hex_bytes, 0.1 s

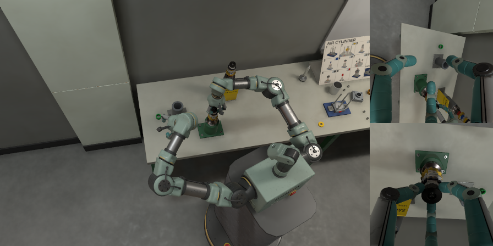R 196 1619 939, 0 100 0, -96 0 27, 30, tips 0 -22 146, 20 11 146, -21 12 146. L -42 1483 762, -33 87 36, -69 -48 54, 60, tips 0 38 147, 33 -19 147, -33 -19 147. Base. Camera 2692, 2 88 47, 100 -2 0

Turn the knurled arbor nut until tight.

80080080080280166AC6E8007D480E82E80F80E7D681A80E80080080080080080093E800800800800800800800800800800800800
